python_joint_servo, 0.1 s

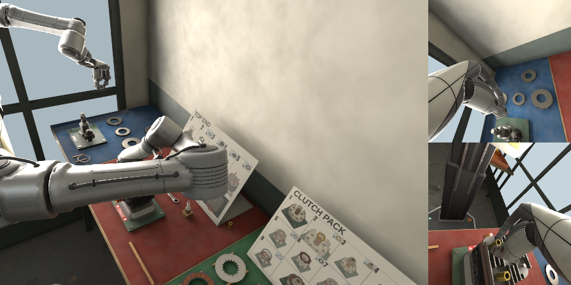R joints 87 45 -99 102 -48 57 90, 429 -25 1044, 0 0 -100, -79 62 0, 6, tips 16 35 135, 18 67 136, 7 48 68, -11 46 60. L joints 87 105 -84 122 -110 69 -107, 504 438 1169, 0 0 -100, -87 -50 0, 0, tips 19 -44 122, 20 -57 124, 7 -47 74, -11 -45 65. Torso joints 823. Base. Camera 155 -748 1757, 53 62 -58, 80 -59 11
right.servo_j([1.520, 0.792, -1.724, 1.780, -0.832, 0.997, 1.566])
right.gripper.move(0.006)
right.move_thumb(0.016, 0.035, 0.135)
right.move_index(0.018, 0.067, 0.136)
right.move_middle(0.007, 0.048, 0.068)
right.move_ring(-0.011, 0.046, 0.060)
left.servo_j([1.513, 1.826, -1.458, 2.126, -1.918, 1.200, -1.866])
left.gripper.move(0.000)
left.move_thumb(0.019, -0.044, 0.122)
left.move_index(0.020, -0.057, 0.124)
left.move_middle(0.007, -0.047, 0.074)
left.move_ring(-0.011, -0.045, 0.065)
torso.move(0.823)
base.move(0.000, 0.000, 0.000)

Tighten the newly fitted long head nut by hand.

right.servo_j([1.562, 0.662, -1.720, 1.660, -0.834, 1.289, 1.216])
right.gripper.move(0.010)
right.move_thumb(0.015, 0.033, 0.135)
right.move_index(0.017, 0.069, 0.136)
right.move_middle(0.007, 0.048, 0.070)
right.move_ring(-0.011, 0.045, 0.062)
left.servo_j([1.519, 1.830, -1.454, 2.125, -1.909, 1.206, -1.873])
left.move_thumb(0.019, -0.046, 0.121)
left.move_index(0.020, -0.055, 0.123)
left.move_ring(-0.010, -0.045, 0.066)
torso.move(0.819)
